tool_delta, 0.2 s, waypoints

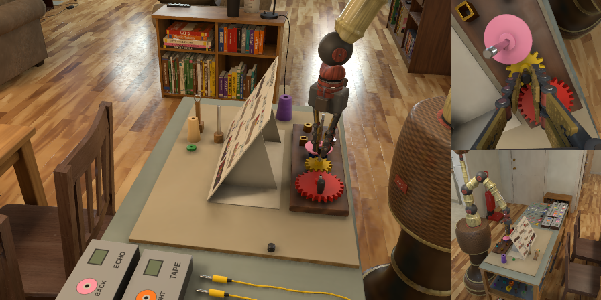R 267 632 1021, 0 100 1, 83 1 -56, 16. Base. Camera 751, 0 53 85, 100 0 0

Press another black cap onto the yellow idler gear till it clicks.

R500499500500500500492 B500500500
